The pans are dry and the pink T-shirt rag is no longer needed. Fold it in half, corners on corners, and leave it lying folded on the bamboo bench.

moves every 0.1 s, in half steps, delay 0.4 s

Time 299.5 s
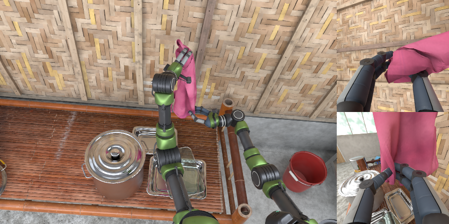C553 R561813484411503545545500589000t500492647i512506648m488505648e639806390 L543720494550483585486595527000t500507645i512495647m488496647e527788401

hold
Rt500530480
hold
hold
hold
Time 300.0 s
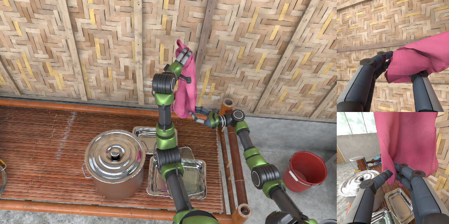C553 R561813484411503545545500589000t500495646i512505647m488504648e639806390 L543720494550483585486595527000t500507645i512495647m488496647e527788401

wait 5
R514504497508506493500 L498508497500498500500
R528510496514510485500 L494518497497496499500
R543514494520516479500 L489530497494494501500
R550512495524518477500 L486534496493492499500
R553508495527520478500 L484540496493492499500
R555504496528520477500 L480544498493492499500
R555502496527520475500 L480546498491492500500
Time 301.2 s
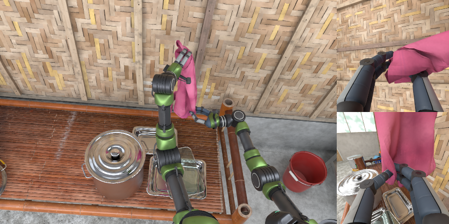C553 R564815484413506550549491587000t500495646i512505647m488504647e641813387 L541723494549484586486596525000t500507645i512495647m488496647e527790400

R556502498526520476500 L478546498491492500500
R556498498524518473500 L478546498491492500500
R559494499523518471500 L478546498491492500500
R559488499521516468500 L477546499488492500500
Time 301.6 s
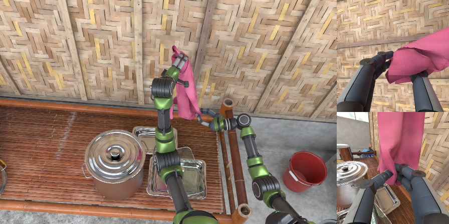C553 R572816484420509559555473579000t500495646i512504647m488504647e644824380 L538730494545488588485597521000t500507645i512495647m488496647e526795399

R557488500518516467500 L477544499488492500500
R555482499518514467500 L478544501487492501500
R552482498518514467500 L478546501487492501500
R552478498518514467500 L478546501487492501500
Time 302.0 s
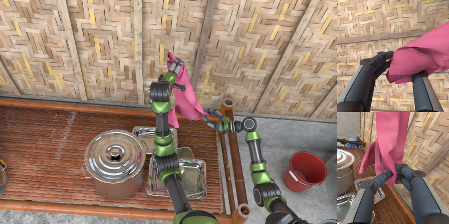C553 R582816484429512569557453567000t500496646i512504646m488504647e647830376 L534739494541493591484598515000t500507645i512495647m488496647e526800397

R552476498518516467500 L476548502488492500500
R550472499518516467500i500479488 L478550501488492500500
R547470501517514465500 L479552503488492500500
R545466502517514465500 L480554502488492500500
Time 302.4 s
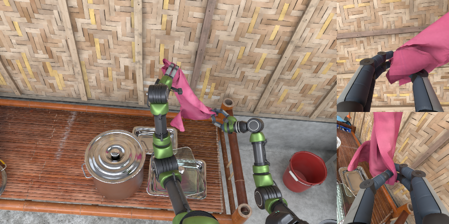C553 R592814485438517577551435556000t500496646i512504646m488504647e648831375 L530747495536500593484598506000t500507645i512495647m488496647e525802396

R542460501516512463500 L480560502487492501500
R538456502515512462500 L480566502487492501500
R533450502513510463500 L482568501487492501500
R531446501513510463500 L484572500488492500500
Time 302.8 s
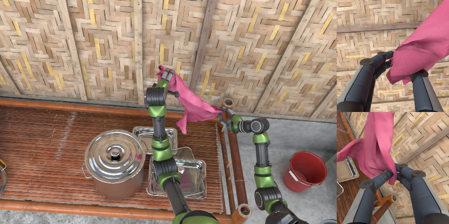C553 R600810485449520584541420545000t500496645i512504646m488504647e647831375 L525756496532507595484599498000t500507645i512495647m488496647e524806394

R529442502513510463500 L487574501487492498500
R524438502513510463500 L488574502486492499500
R522436502511510464500 L488572502486492499500
R516442500510508469500 L491564500487494501500
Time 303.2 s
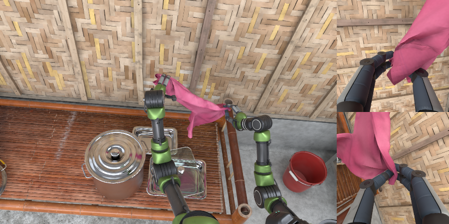C553 R607803486459523588524409535000t500496645i512504646m488505647e645828378 L522769496527514595484598490000t500507645i512495647m488496647e525810392

R513450499509508476500 L495552499489494501500
R507468501507506484500 L499530498
L501514497
R503494498
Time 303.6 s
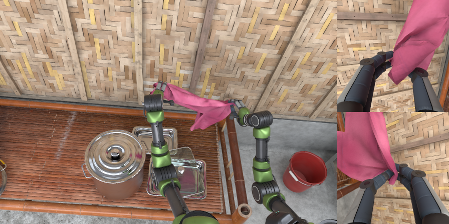C553 R611791487471524593503404526000t500496645i512504646m488505648e642822381 L519783497523523595486597480000t500507645i512495647m488496647e525815390

R503498498500500500500
R502498496
hold
hold
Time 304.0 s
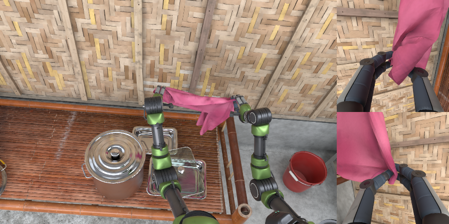C553 R612787488475523594497403523000t500496645i512504646m488505648e640820382 L518788497521525594486596477000t500507645i512495647m488496647e526817389

hold
hold
hold
hold
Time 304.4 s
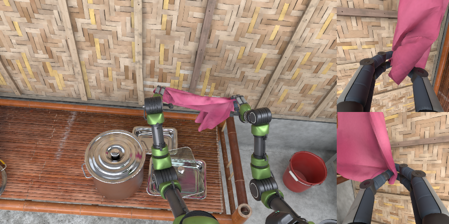C553 R612787488474523594497403524000t500496645i512504646m488505648e640820382 L518788497521525594486596477000t500507645i512495647m488496647e526817389

hold
hold
hold
hold
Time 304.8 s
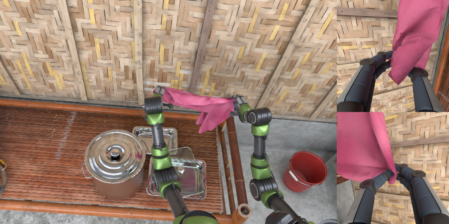C553 R612787488474523594497403524000t500496645i512504646m488505648e640820382 L518788497521525594486596477000t500507645i512495647m488496647e526817389

hold
hold
hold
hold
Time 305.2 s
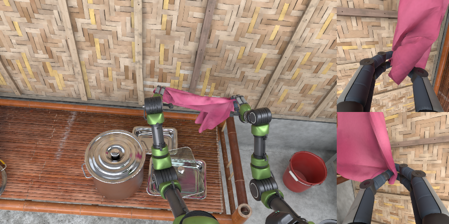C553 R612787488474523594497403524000t500496645i512504646m488505648e640820382 L518788497521525594486596477000t500507645i512495647m488496647e526817389

hold
hold
hold
hold
